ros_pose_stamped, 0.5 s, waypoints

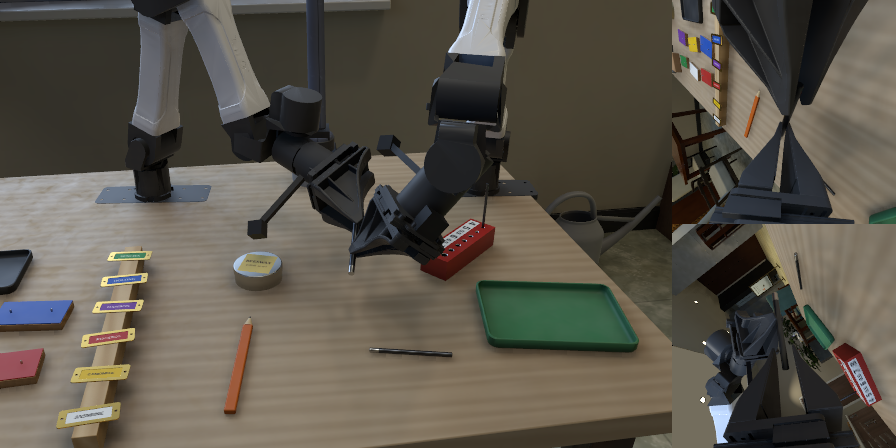R 374 47 101, 73 66 -16, -35 16 -92, 22. L 420 48 91, 6 -63 -78, -14 76 -63, 7. Camera 1116 -4 502, -88 3 -48, 4 100 0
right_pose: {position: {x: 0.3738, y: 0.0469, z: 0.1010}, orientation: {x: -0.629, y: 0.428, z: -0.152, w: 0.631}}
right_gripper: {position: 0.0220}
left_pose: {position: {x: 0.4197, y: 0.0482, z: 0.0909}, orientation: {x: -0.079, y: 0.939, z: -0.334, w: 0.007}}
left_gripper: {position: 0.0068}

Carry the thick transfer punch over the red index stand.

right_pose: {position: {x: 0.3757, y: 0.0483, z: 0.1005}, orientation: {x: -0.629, y: 0.428, z: -0.152, w: 0.631}}
right_gripper: {position: 0.0000}
left_pose: {position: {x: 0.4197, y: 0.0483, z: 0.0908}, orientation: {x: -0.078, y: 0.939, z: -0.334, w: 0.006}}
left_gripper: {position: 0.0000}
